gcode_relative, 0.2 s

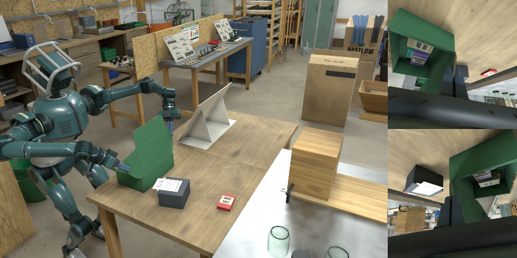R 594 -132 959, 36 63 -69, -92 36 -15, 2. L 595 198 969, 31 -48 -82, 92 35 15, 2. Base. Camera 1421 -896 1696, -47 75 -46, 86 51 -4

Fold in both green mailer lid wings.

T1 G91 G1 X-10.1 Y6.4 Z-1.8 A1.4 B-0.2 C-10.7 S0.4
T2 G91 G1 X-9.1 Y-4.5 Z-1.5 A-1.4 B0.5 C10.9 S0.1
